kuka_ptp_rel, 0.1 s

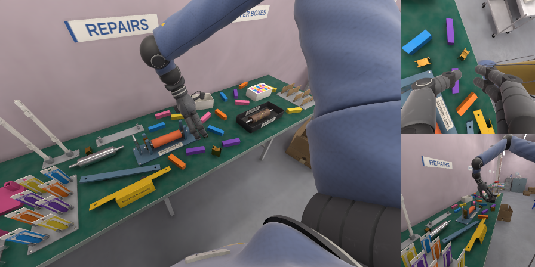R joints 125 24 -128 117 -79 39 -2, 569 -203 908, -38 -30 -88, -92 25 31, 27, tips 0 -26 176, 15 24 178, -15 24 178. Torso joints 552. Base. Camera 131 -33 1370, 66 -26 -71, -36 -93 0

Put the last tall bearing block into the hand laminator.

PTP_REL {A1 1.34, A2 -0.18, A3 -2.97, A4 1.79, A5 2.50, A6 -1.36, A7 7.88}
